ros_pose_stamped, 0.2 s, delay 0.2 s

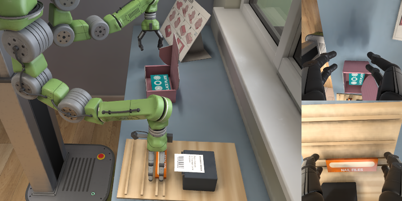R 486 -307 774, 0 0 -100, 2 100 0, 126, tips 18 -85 140, 18 85 140, -18 85 140, -18 -84 139. L 438 377 864, 2 -20 -98, 99 11 0, 75, tips 18 46 147, 18 -46 146, -18 -46 146, -18 46 147. Base. Camera 492 -992 1623, -3 77 -64, 100 4 0
right_pose: {position: {x: 0.4860, y: -0.3069, z: 0.7745}, orientation: {x: -0.012, y: -1.000, z: 0.000, w: 0.001}}
right_gripper: {position: 0.1261}
right_thumb: {thumb_x: 0.0183, thumb_y: -0.0855, thumb_z: 0.1399}
right_index: {index_x: 0.0184, index_y: 0.0848, index_z: 0.1401}
right_middle: {middle_x: -0.0184, middle_y: 0.0849, middle_z: 0.1398}
right_ring: {ring_x: -0.0184, ring_y: -0.0845, ring_z: 0.1394}
left_pose: {position: {x: 0.4382, y: 0.3775, z: 0.8639}, orientation: {x: 0.665, y: 0.740, z: -0.070, w: 0.076}}
left_gripper: {position: 0.0752}
left_thumb: {thumb_x: 0.0182, thumb_y: 0.0456, thumb_z: 0.1468}
left_index: {index_x: 0.0184, index_y: -0.0457, index_z: 0.1461}
left_middle: {middle_x: -0.0184, middle_y: -0.0461, middle_z: 0.1462}
left_ring: {ring_x: -0.0184, ring_y: 0.0461, ring_z: 0.1467}
base: {forward: 0.0000, left: 0.0000, turn_left: 0.000}

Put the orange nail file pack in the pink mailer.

right_pose: {position: {x: 0.4857, y: -0.3065, z: 0.7651}, orientation: {x: -0.012, y: -1.000, z: 0.000, w: -0.001}}
right_thumb: {thumb_x: 0.0183, thumb_y: -0.0858, thumb_z: 0.1397}
right_index: {index_x: 0.0184, index_y: 0.0850, index_z: 0.1398}
right_middle: {middle_x: -0.0184, middle_y: 0.0859, middle_z: 0.1394}
right_ring: {ring_x: -0.0184, ring_y: -0.0849, ring_z: 0.1391}
left_pose: {position: {x: 0.4381, y: 0.3776, z: 0.8639}, orientation: {x: 0.665, y: 0.740, z: -0.070, w: 0.076}}
left_gripper: {position: 0.0751}
left_thumb: {thumb_x: 0.0183, thumb_y: 0.0457, thumb_z: 0.1461}
left_index: {index_x: 0.0184, index_y: -0.0456, index_z: 0.1462}
left_middle: {middle_x: -0.0184, middle_y: -0.0460, middle_z: 0.1463}
left_ring: {ring_x: -0.0184, ring_y: 0.0463, ring_z: 0.1462}
base: {forward: 0.0000, left: -0.0002, turn_left: 0.000}
